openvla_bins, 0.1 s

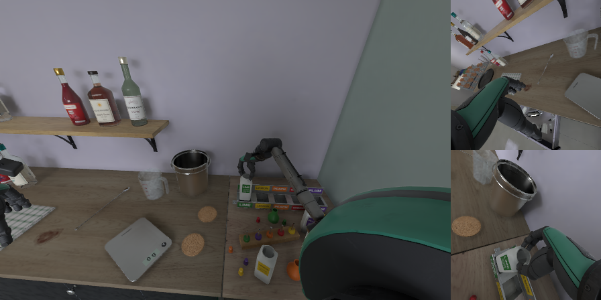R 99 119 753, 2 89 46, -60 -36 71, 35, tips 15 21 124, 23 71 125, 6 71 125, -10 42 56, -22 42 51. L -501 169 381, 0 88 48, 58 39 -71, 96, tips 15 12 123, 21 -106 124, 4 -106 125, -13 -107 122, -28 -104 102. Base. Head -36 29. Camera 655, 0 -87 -49

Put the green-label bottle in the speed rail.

128 130 129 128 128 128 52 128 128 128 128 128 128 128 128 128 128 128 128 128 128 128 128 128 128 128 128 128 255 128 128 128 128 128 128 128 128 128 128 128 128 128 128 128 128 128 128 128 128
